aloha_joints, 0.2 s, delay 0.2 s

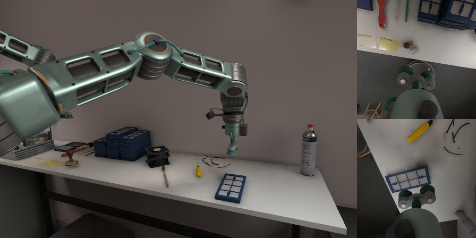R joints 115 26 -49 54 -57 -48 -77, 558 -623 871, 0 0 -100, 99 -15 0, 40. L joints 142 -8 22 85 11 -56 -1, 578 71 981, -2 -1 -100, -23 -97 2, 40. Torso joints 573. Camera -164 -636 1125, 95 26 -19, 26 -96 -4
[2.473, -0.136, 0.377, 1.490, 0.199, -0.986, -0.013, 1.00, 2.003, 0.449, -0.858, 0.936, -0.998, -0.834, -1.344, 1.00, 0.573]

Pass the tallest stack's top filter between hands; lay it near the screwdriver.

[2.474, -0.135, 0.377, 1.491, 0.199, -0.985, -0.013, 1.00, 2.006, 0.452, -0.856, 0.932, -1.001, -0.845, -1.342, 1.00, 0.573]
